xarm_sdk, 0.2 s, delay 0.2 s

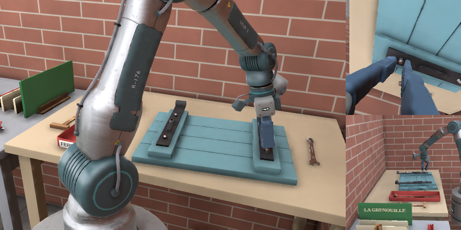R 417 -330 76, 2 -24 -97, 99 15 -2, 16. Base. Camera -460 -280 518, 88 23 -41, 27 -96 4
arm.set_servo_cartesian([417.2, -330.4, 76.0, -178.8, 14.1, 98.9])
arm.set_gripper_position(156)
base.move(0.0, 0.0, 0.0)

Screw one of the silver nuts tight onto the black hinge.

arm.set_servo_cartesian([413.9, -325.0, 73.9, -168.9, 0.5, 146.8])
base.move(0.0, -0.1, 0.0)
